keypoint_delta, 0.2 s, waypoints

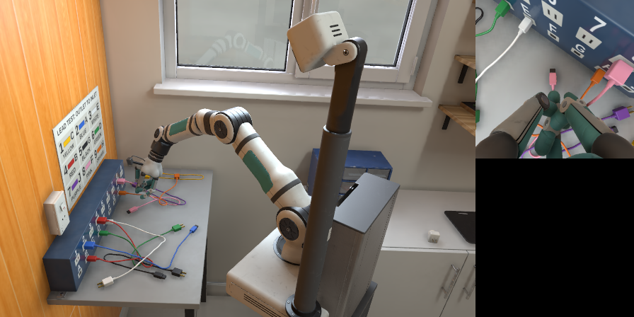R -350 867 1265, -41 86 -31, 21 41 89, 22, tips 0 24 108, -22 9 81, 14 20 147, 4 -8 129, -23 -7 147. Base. Camera 944, 3 48 88, 100 -5 0

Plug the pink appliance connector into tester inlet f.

R500506498500498495501503507t500504492i503498512m500500500r504496494l499500500 B500500500
